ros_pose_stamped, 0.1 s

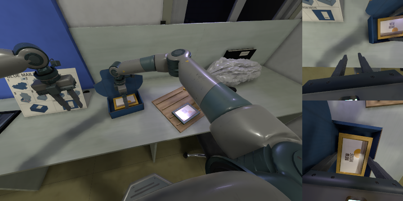R 689 -26 65, -1 0 -100, -100 -1 1, 120. L 588 229 214, 0 0 -100, 2 -100 0, 44. Base. Head -20 46. Camera 132 -27 612, 65 -24 -72, -34 -94 0
right_pose: {position: {x: 0.6888, y: -0.0258, z: 0.0646}, orientation: {x: 0.711, y: -0.704, z: -0.002, w: 0.002}}
right_gripper: {position: 0.1195}
left_pose: {position: {x: 0.5880, y: 0.2288, z: 0.2136}, orientation: {x: 1.000, y: 0.009, z: -0.001, w: 0.002}}
left_gripper: {position: 0.0442}
base: {forward: 0.0000, left: 0.0000, turn_left: 0.000}
head: {pan: -0.351, tilt: 0.800}

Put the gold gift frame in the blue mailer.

right_pose: {position: {x: 0.6888, y: -0.0256, z: 0.0286}, orientation: {x: 0.711, y: -0.703, z: 0.002, w: 0.000}}
right_gripper: {position: 0.1148}
left_pose: {position: {x: 0.5877, y: 0.2289, z: 0.2136}, orientation: {x: 1.000, y: 0.009, z: -0.001, w: 0.001}}
base: {forward: 0.0001, left: -0.0001, turn_left: 0.000}
